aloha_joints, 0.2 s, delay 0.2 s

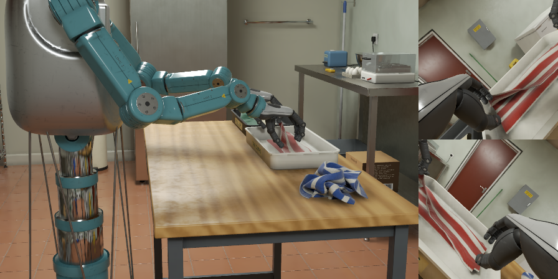R joints 30 12 -29 79 0 -43 29, 619 -139 74, 36 8 -93, 93 8 37, 36, tips 15 21 124, 21 72 125, 4 72 125. L joints 33 13 -31 75 5 -41 26, 632 144 74, 36 -8 -93, -92 13 -36, 37, tips 15 -21 124, 21 -72 126, 4 -73 125. Torso joints 435. Base. Camera 177 -1777 437, 12 97 -21, 99 -13 -1
[0.584, 0.228, -0.537, 1.307, 0.081, -0.713, 0.457, 0.38, 0.015, -0.021, 0.124, 0.021, -0.072, 0.126, 0.004, -0.073, 0.125, 0.525, 0.207, -0.504, 1.380, 0.006, -0.752, 0.513, 0.37, 0.015, 0.021, 0.124, 0.021, 0.072, 0.125, 0.004, 0.072, 0.125, 0.435, 0.000, 0.000, 0.000]

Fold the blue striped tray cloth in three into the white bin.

[0.568, 0.265, -0.524, 1.463, 0.106, -0.838, 0.453, 0.39, 0.015, -0.021, 0.124, 0.021, -0.072, 0.126, 0.004, -0.073, 0.125, 0.509, 0.240, -0.492, 1.536, 0.035, -0.880, 0.501, 0.38, 0.015, 0.022, 0.124, 0.022, 0.073, 0.125, 0.004, 0.072, 0.125, 0.435, 0.000, 0.000, 0.000]
